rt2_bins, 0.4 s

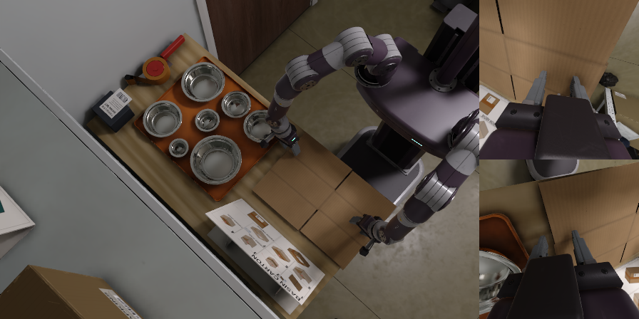R 366 -273 871, -2 36 -93, 0 93 36, 50. L 425 111 871, 1 -40 -92, 0 92 -40, 49. Base. Camera 860 86 2649, -17 -25 -95, -69 72 -7

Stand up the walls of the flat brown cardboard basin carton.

0 127 129 119 128 128 128 120 127 129 128 128 128 128 119 128 128 128
